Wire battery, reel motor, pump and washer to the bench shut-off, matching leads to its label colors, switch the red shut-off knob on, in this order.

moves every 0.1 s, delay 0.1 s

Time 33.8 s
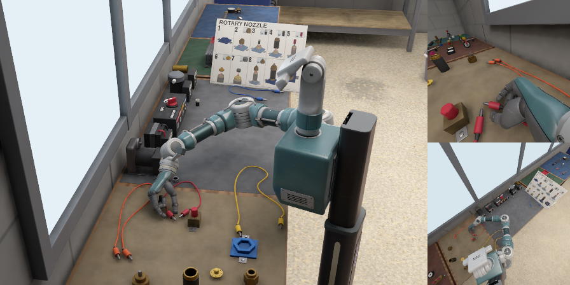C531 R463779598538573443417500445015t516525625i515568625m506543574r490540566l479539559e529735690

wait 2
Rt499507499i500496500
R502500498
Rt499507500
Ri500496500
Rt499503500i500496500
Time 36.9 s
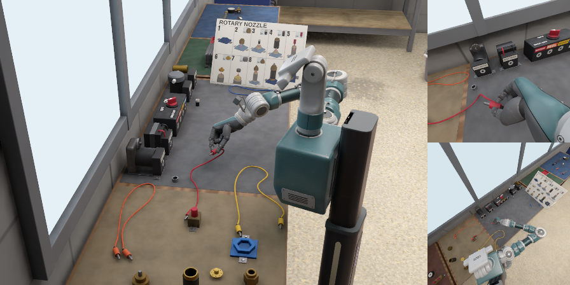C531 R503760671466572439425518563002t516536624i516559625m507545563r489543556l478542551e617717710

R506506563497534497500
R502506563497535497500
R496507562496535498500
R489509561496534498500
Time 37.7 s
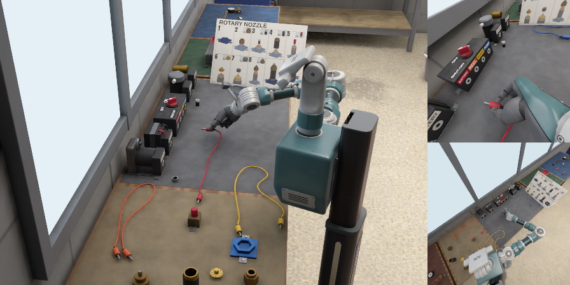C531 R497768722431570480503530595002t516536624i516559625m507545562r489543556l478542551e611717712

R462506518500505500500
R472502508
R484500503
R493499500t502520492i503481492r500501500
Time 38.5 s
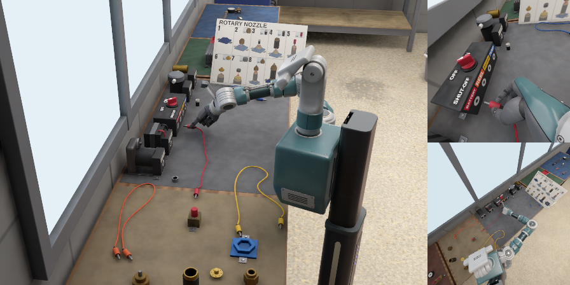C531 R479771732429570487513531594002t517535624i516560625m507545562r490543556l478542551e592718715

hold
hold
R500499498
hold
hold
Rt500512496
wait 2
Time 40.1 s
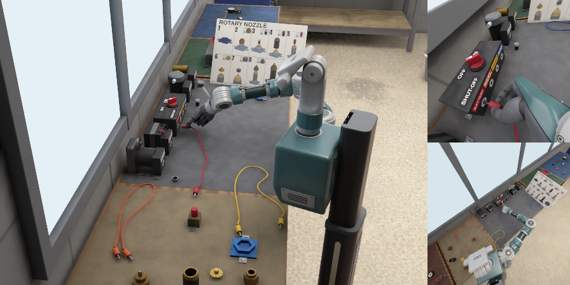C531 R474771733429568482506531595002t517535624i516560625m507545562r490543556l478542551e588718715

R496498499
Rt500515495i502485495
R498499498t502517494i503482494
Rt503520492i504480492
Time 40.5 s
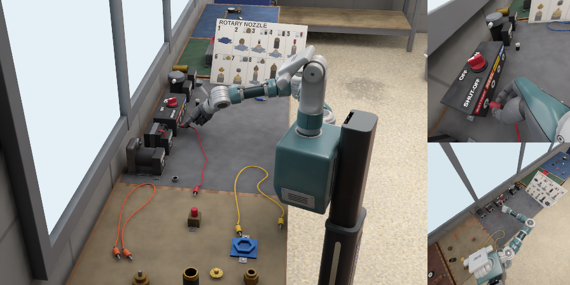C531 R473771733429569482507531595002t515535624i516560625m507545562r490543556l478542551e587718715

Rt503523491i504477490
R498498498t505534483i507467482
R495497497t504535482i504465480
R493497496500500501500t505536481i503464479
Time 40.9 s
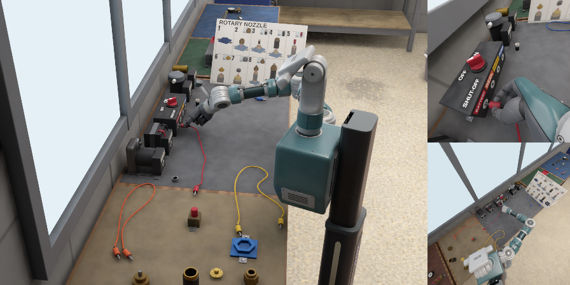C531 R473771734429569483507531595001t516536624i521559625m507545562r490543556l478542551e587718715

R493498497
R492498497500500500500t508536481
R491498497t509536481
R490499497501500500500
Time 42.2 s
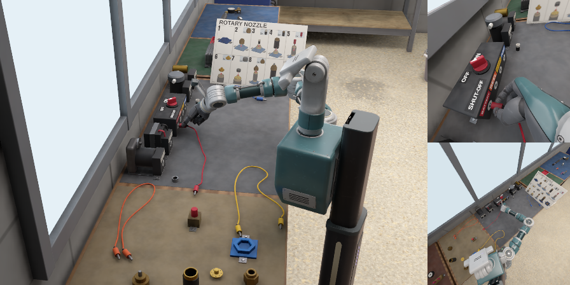C531 R470770734430569485511532594000t511537623i516559625m507545562r490543556l478542551e582718715

R486497493
hold
R488498495500498502500
R488498495
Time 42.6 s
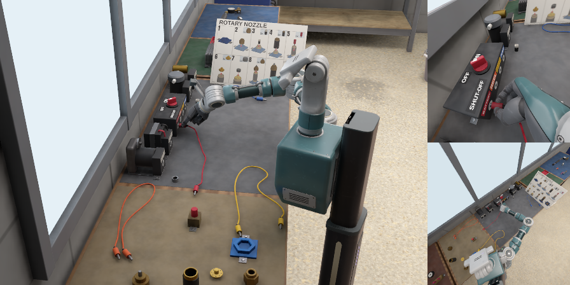C531 R469770734430571487514531594000t511538623i516560625m507545562r490543556l478542551e581718715

hold
R487498494500499502500
R485498493
R484497492500500501500
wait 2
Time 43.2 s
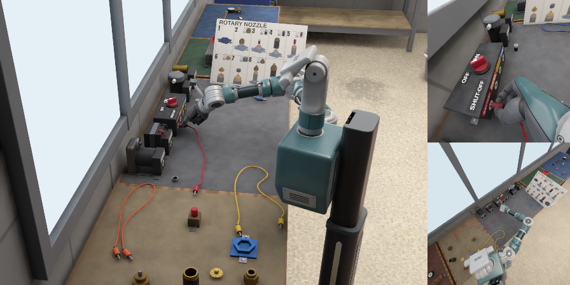C531 R469770733430571488516531594000t510538622i515561625m507545562r490543556l478542551e580718715

hold
R484497491500498502500
R482496490500499502500
R482496490
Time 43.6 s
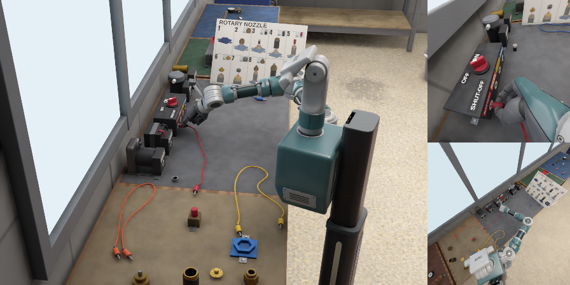C531 R469770733431571490518531594000t510540622i515562625m507545562r490543556l478542551e579718715

hold
hold
R482496490500498502500
R480495488
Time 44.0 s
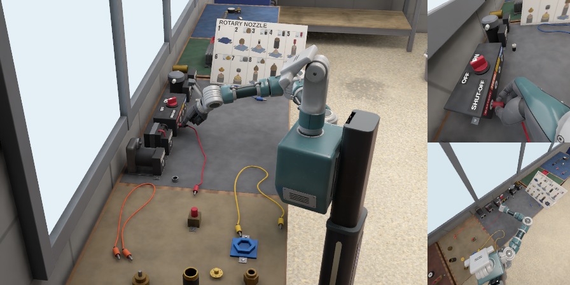C531 R469769733431572491519531593000t509541621i515563625m507545562r490543556l478542551e578718715

R480495489500498502500t510531483e489497499
hold
R482496491
hold
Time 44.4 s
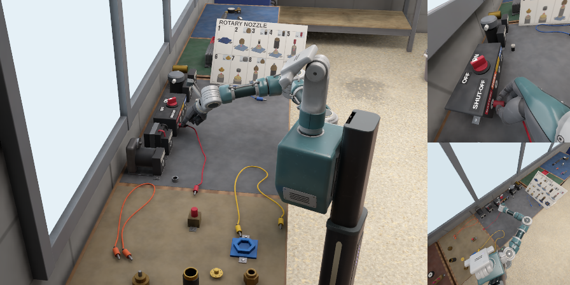C531 R468769732431572492522530593000t509544620i515566626m507545562r490543556l478542551e576717715

hold
R480495488499497503500
R478494485499498503500
hold
R479495487500496503500t510525486
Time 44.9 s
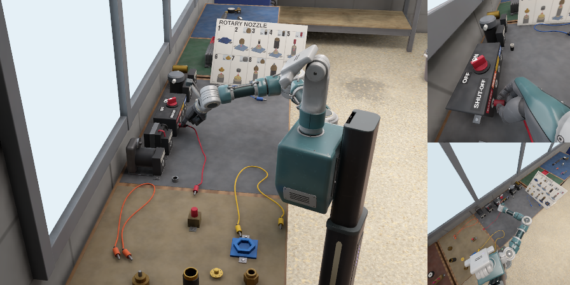C531 R468769731432573494524531592000t509548619i514570626m507545562r490543556l478542551e575717714

R481496489t509521488
Rt507518489
Rt503509494
Ri508460481
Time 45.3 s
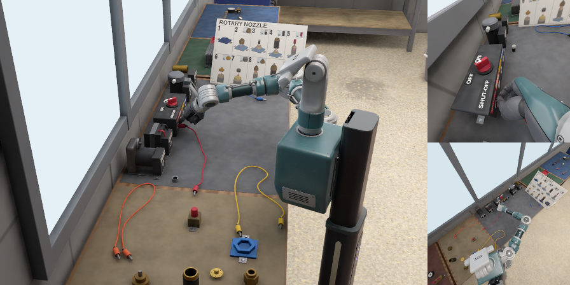C531 R466767732431572494523530593000t517561613i515567625m507545562r490543556l478542551e574716714

R492500491499497502500t502503498i508461482m500499502r500499501l500500501
R501499496499500501500t500489505i504475492m500501504r500498503l501499503
R504499498t498474510i501493499m500499509r500499505l500499505
R503498496499500501500t498471510i500500499m500499510r500499506l501498505
Ri500501500r500499504l500499503
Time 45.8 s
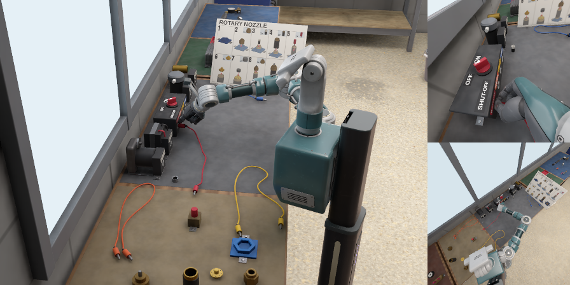C531 R466768732431572495524530592000t516547620i515564626m507545568r490542560l478541554e575716715

Rt500484504m499499504r500500502l500500502
R499500497500499500500t502488502i500496499r500500502l500500502
Rt503489502i500495499r500500502
R504501498500498502500t504491501i500495499r500500502
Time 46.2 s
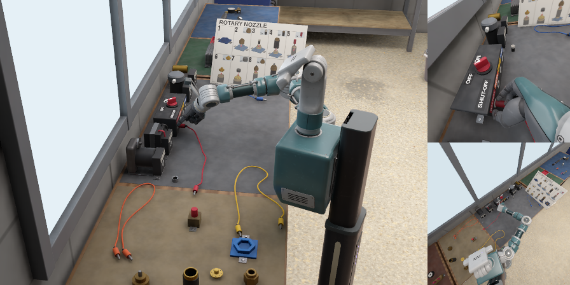C531 R467767731431572494524530592010t512530624i515567626m506543574r490541563l478540557e576717715

R511502499500496504500t505493501i500495499l501500501
R518503501500495506500i500495499r500499501
R522505502501495506500t501503500i500495499
R518508502501496505500t499506500r500499501l500499501
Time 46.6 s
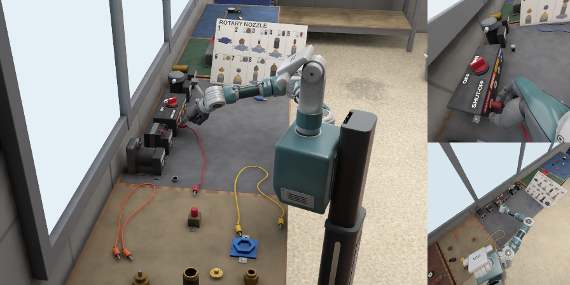C531 R471768732427568491517531594016t517523625i515563625m506543574r490541565l479540559e582718715

R511512501500497503500t498506499
R504512499i500502500
hold
Ri500503501
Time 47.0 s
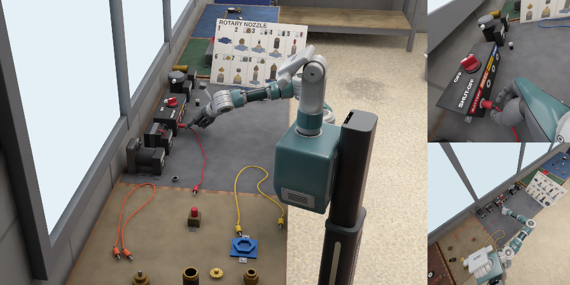C531 R475772733425565489513531594009t515529624i516562625m506543574r490540566l478539559e589719715

hold
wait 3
R500499500
hold
hold
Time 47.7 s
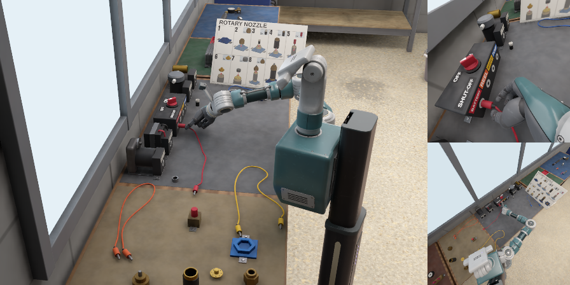C531 R475772733425565489513531594010t515529624i516564626m506543574r490540566l478539559e589720715

Ri499499500
R499499499t500504500i500495500
R497499499i500494500
Rt500504500i501494500
Rt500504500i501494500
Ri501494500
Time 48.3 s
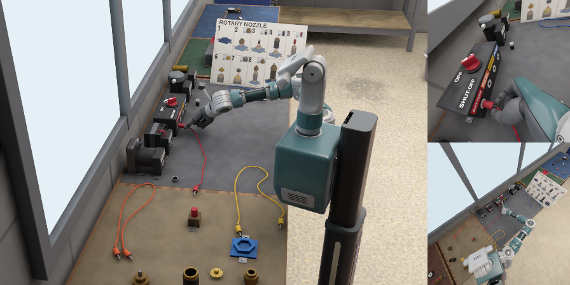C531 R474772733425565488513531594003t515533624i516559626m506543574r490540566l478539559e588720715

R501498499t500499500i500494499
R499498499t501506498i501492497
R497498499t502518494i503482492m501500497r500500497l501501498
R495497498t502521493i504480491e495498500
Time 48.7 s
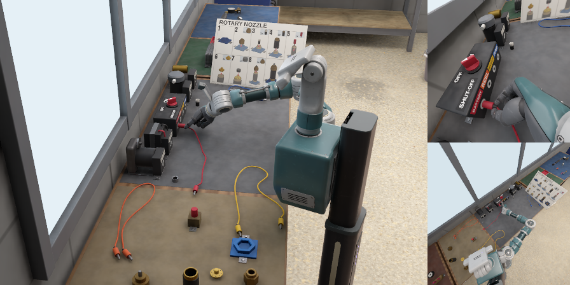C531 R474772733425566489513531594001t515533624i516554626m506543574r490540566l478539559e588720715

R493497497t502523492i504478490m500500497r500500497l501501497e493495501
R490496497t503526489i505474487m500500497r500500497l501500498e491497500
R488496496t504529487i506471484m500500497r500500497l501500498
R487495496t505532484i507468481m500500497l500500498
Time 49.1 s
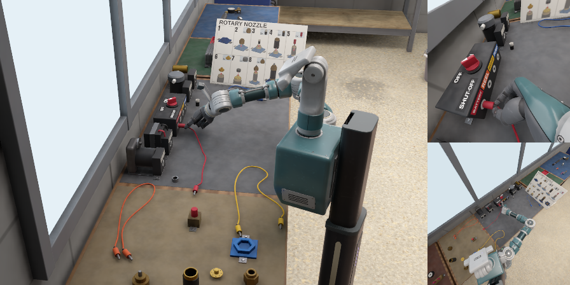C531 R474772733426566489514531594000t514536624i516553625m506543571r490540563l479540556e587719715

R487495496t506535482i508464478m500500497r500500497l500500498
R487495496501499502500t507537480i508463476m500500497l500500498
Rm500500497r500501497l500501498
Ri508462476m500500497l500501498
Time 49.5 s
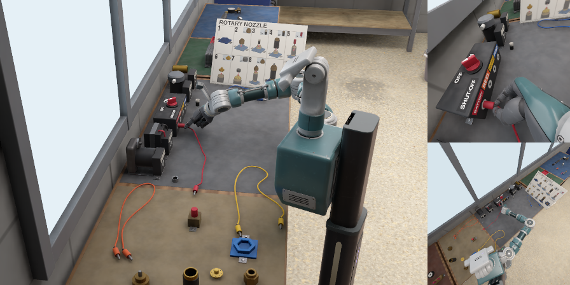C531 R473772733426567490515531594000t513537623i516553625m506543567r490540559l479540554e585719715

hold
hold
R492497497m500501499r500501499l500501499
R497498498
R502499498500499502500
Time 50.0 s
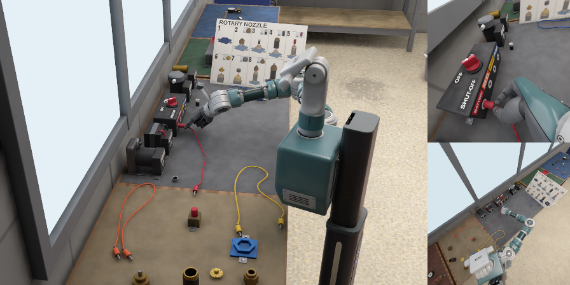C531 R473772733426566490515531594000t513538623i516554626m506544564r490541557l478541552e585719715

R505500498i509461476m500501499r500501499
R505500498
hold
hold
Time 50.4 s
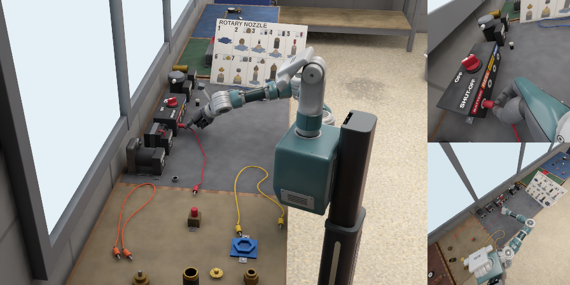C531 R474772733425565490514531594000t515538623i516554626m506545563r490542556l478542551e588719715

hold
R502499498t505532483i508465479m500500501r499501500
Rt502516493i503483491m500498503r500499504l501498502
R502499499t500495500i499506499m500500506r500498508l501498506
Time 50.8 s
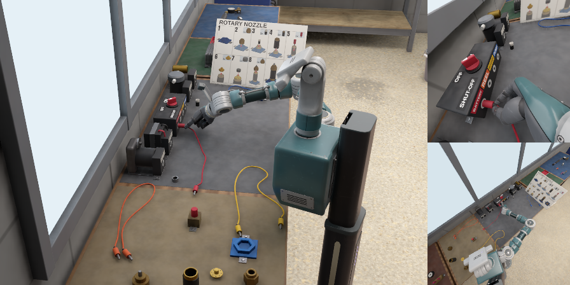C531 R474772733425565489514531594000t515538623i516553626m506545563r490542556l478542551e588719715

Rt499487501i498515500m500500506r500499506l501498507
Rt496487501i493517500m500500506r500499503
R504496499i496513500m500500505r500500502l500500503
R508489500t499497500i498504500m500499504r500500502
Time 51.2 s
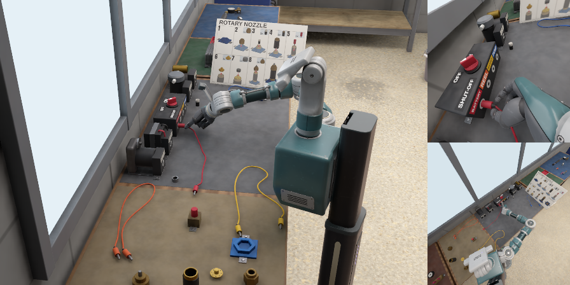C531 R475772733425565490514531594012t516528624i517565626m506544569r490541563l479539558e589719715

R514478501i499499500m500499503r500500502l500500501
R523464496501496500500t500501500i500498500m500500502r500500502
R529457487502490499500m500500501
R526462474505476499500
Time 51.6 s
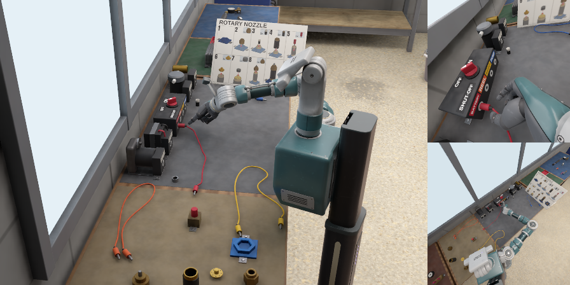C531 R480765733425565489512531594017t515525624i515569625m507543574r490540565l479539559e595718715

R517474463507463499500
R508486452508457500500
R503491444508458501500
R500495437508461502500
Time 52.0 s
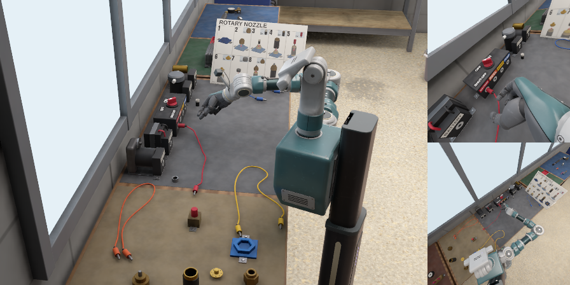C531 R488753720436568464472523593016t515525624i515569625m507544574r490540566l479539559e609717712

R499497434507464503500
R498501431505466503500
R497504431505468503500
R496507431504469504500
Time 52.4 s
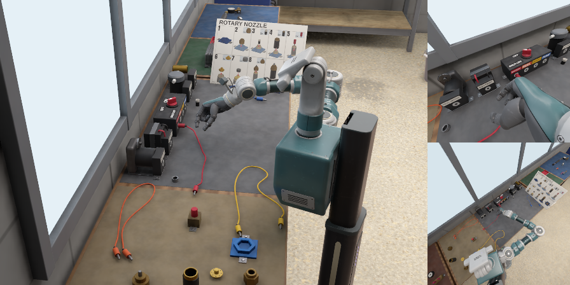C531 R489752694457571444430513570016t515525624i515569625m507544574r490540566l479539559e610717712

R495510431504469505500
R495515432503469505500
R495519434503471505500
R496524442502478504500e464498505
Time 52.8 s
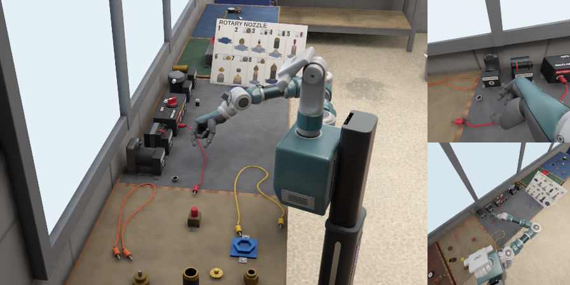C531 R488756666479572434406505535016t515525624i515569625m507544574r490540566l479539559e600719714

R497526451501487503500e469496502
R498522466500494502500
R500517478
R501509490500500500500
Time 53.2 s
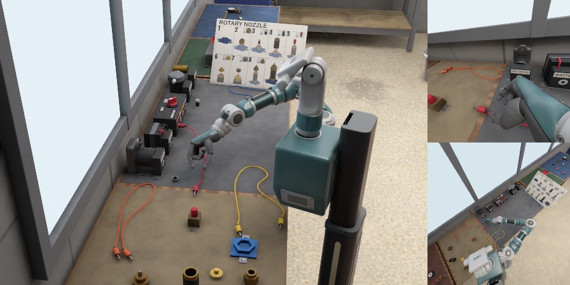C531 R487766647491573432401500513016t515525624i515569625m507544574r490540566l479539559e587719715

hold
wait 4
R500500499
hold
hold
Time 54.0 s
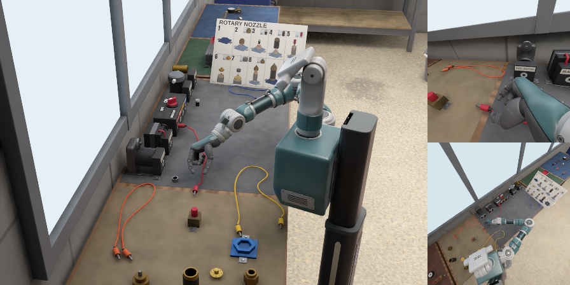C531 R487769645491573432401500513016t515525624i515569625m507544574r490540566l479539559e586720715

R500500498
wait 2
R499502492
R497503485
R496506479
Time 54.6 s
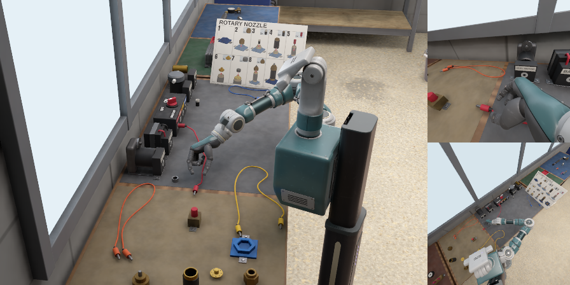C531 R487769644491573432401500513016t515525624i515569625m507544574r490540566l479539559e585720715

R495508478500501500500
R496513480
R497516485
R499517491
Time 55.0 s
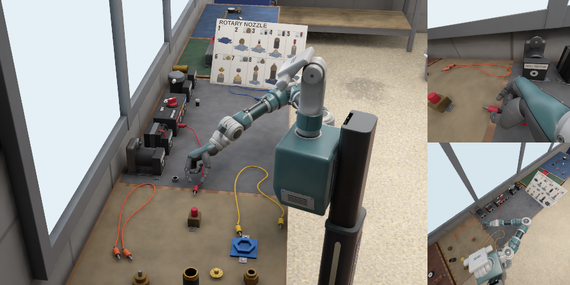C531 R485773636491573432401500514016t515525624i515569625m507544574r490540566l479539559e579723715

R500514495
R501511497
R500507498
hold
